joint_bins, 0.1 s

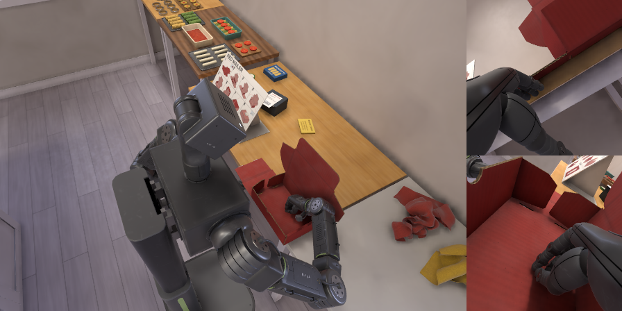R joints 42 29 -69 88 84 -56 -39, 414 1 835, -20 9 -97, 11 99 7, 0, tips 12 36 101, 19 41 105, 3 39 103, -10 39 100, -23 44 92. L joints -33 31 -33 90 -130 -54 158, 286 203 762, 79 -16 -59, -61 -6 -79, 81, tips 13 10 103, 18 -89 104, 4 -89 106, -10 -90 102, -23 -88 86. Torso joints 791. Base. Camera -66 -405 1884, 30 57 -77, 89 -46 1

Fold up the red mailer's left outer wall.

128 128 128 128 128 128 128 1 128 128 128 128 128 128 128 128 128 128 128 128 128 128 128 124 135 130 139 132 133 128 253 128 128 128 128 128 128 128 128 128 128 128 128 128 128 128 128 128 128 128
